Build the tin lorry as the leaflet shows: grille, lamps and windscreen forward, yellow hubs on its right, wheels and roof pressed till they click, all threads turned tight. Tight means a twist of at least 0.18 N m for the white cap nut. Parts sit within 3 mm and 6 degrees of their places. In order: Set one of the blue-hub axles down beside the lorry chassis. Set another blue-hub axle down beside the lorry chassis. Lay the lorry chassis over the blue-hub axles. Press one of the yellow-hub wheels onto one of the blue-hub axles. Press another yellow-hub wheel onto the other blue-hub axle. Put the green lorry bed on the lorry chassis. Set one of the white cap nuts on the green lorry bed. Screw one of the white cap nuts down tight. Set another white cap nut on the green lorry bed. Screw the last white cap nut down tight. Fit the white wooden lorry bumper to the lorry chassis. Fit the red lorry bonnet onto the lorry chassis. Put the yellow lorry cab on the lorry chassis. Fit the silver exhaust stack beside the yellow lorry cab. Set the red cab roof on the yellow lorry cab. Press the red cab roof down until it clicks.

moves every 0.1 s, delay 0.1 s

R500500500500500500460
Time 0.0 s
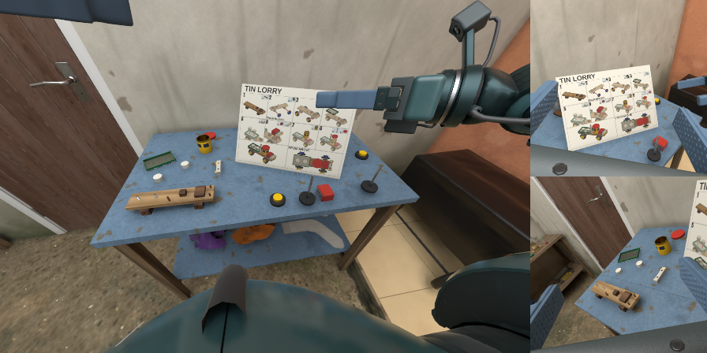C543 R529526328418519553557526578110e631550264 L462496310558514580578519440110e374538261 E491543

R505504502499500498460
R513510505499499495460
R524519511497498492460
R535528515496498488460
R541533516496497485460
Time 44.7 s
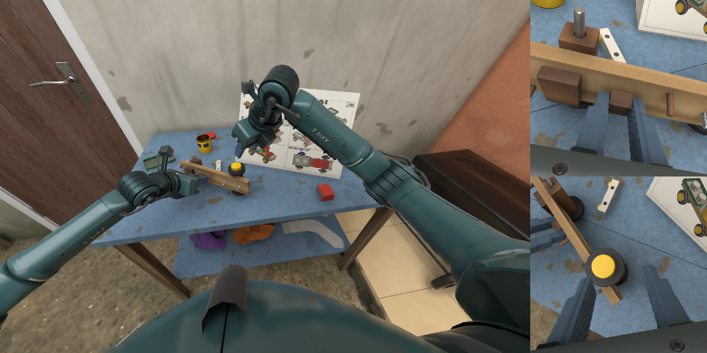C543 R490569356464586537571500570046e569565317 L448602359529558576593501464019e388582259 E491543

R555487521501508501500e534499491
R557495521502510501500
R557500522503511501500
R558500522503511501500
R558500522503511501500
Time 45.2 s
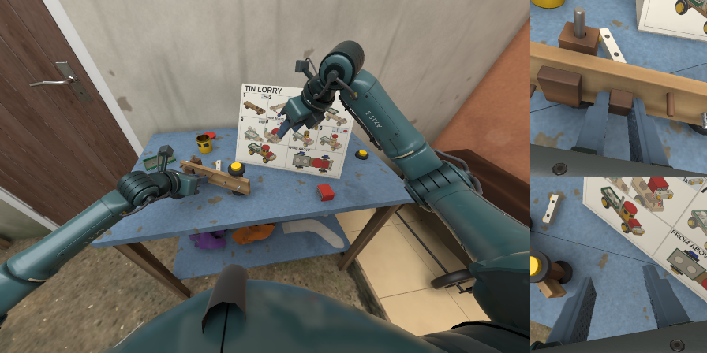C543 R521562367468583545581500558046e589563311 L448602359529558576593501464019e388582258 E491543

R557499522503511501500
R557499522503511501500
R558500522503511501500
R558500522502511501500
R558499521502511500500e515498487
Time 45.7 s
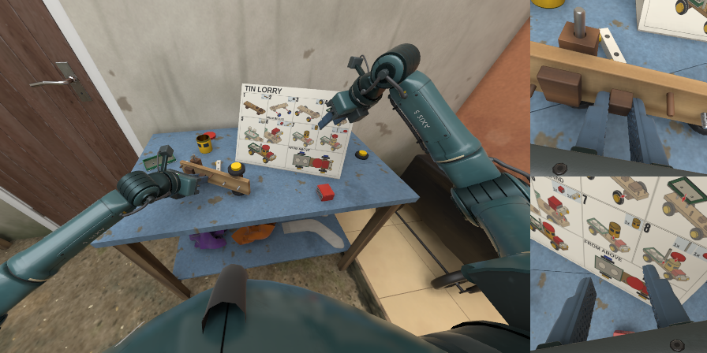C543 R553562379477580555592499540046e605561301 L448602359529559576593501464019e388582258 E491543

R558501521503511500500
R558503521503510501500
R556511520503509501500
R552522519503508500500
R545535516502506500500
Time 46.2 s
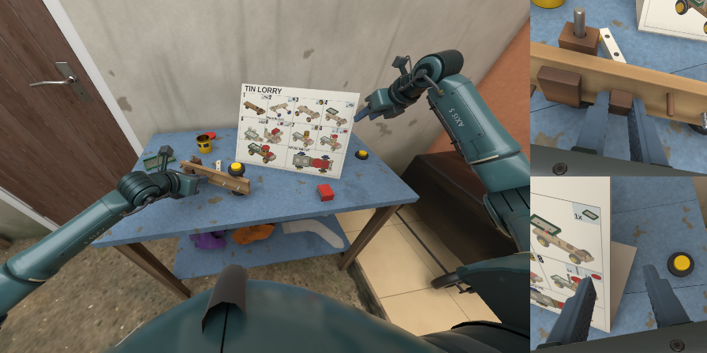C543 R585564391486577562598500522046e613560294 L448602359529559576593501464019e388582258 E491543

R536544513
R529549510500502500500
R523550508
R517542505
R512529503
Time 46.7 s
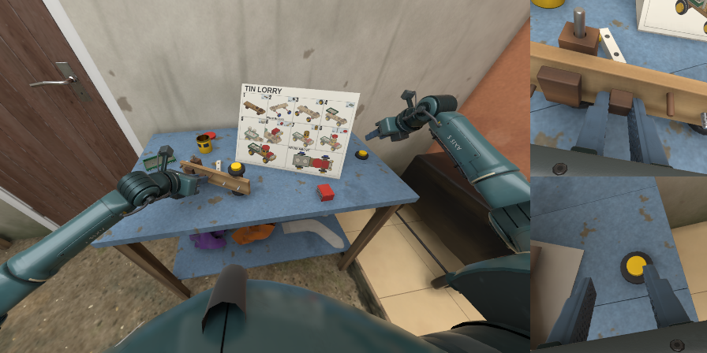C543 R605588398490576564599500515046e614565290 L448602359529558576593501464019e388582258 E491543

R506515502
R502506501
hold
hold
R499506505
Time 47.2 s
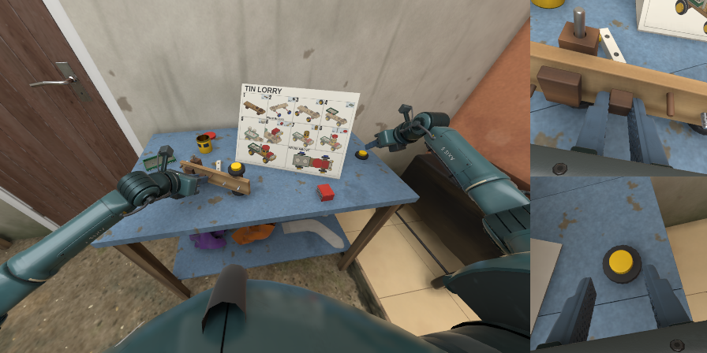C543 R609597399490576564599500515046e614568289 L448602359529558576593501464019e388582258 E491543

R499512511501499500500
R498516514
R498518515
R498517514
R499515511
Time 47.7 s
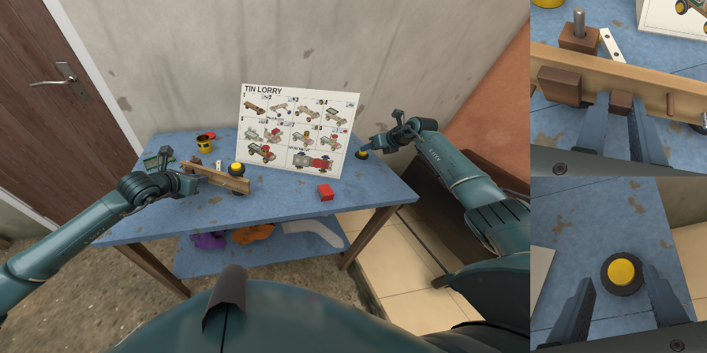C543 R608603404490575565599500516046e608569294 L448602359529558576593501464019e388582258 E491543

R499513509
R499512508
R499507505
hold
hold
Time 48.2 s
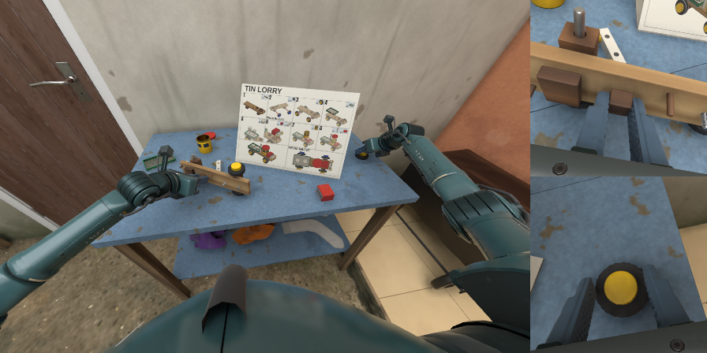C543 R607610409490575565599500516046e603570299 L448602359529558576593501464019e388582258 E491543

R501500500500500501472
hold
R500500500500500500500
hold
hold
